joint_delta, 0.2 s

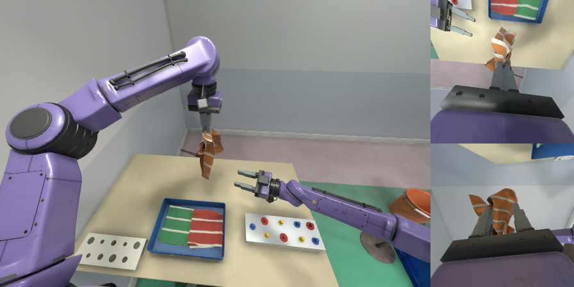R joints 64 68 87 118 15 -22 -130, 467 -77 1014, 34 93 -15, -94 31 -16, 45. L joints 118 18 85 73 -21 -126 93, 527 55 1229, -1 -1 -100, 13 99 -1, 3. Torso joints 815. Base. Head 3 44. Camera 132 4 1534, 72 4 -70, 5 -100 0

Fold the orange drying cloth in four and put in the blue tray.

R528510469518487515545500 L504490489486500509557498 B500500500
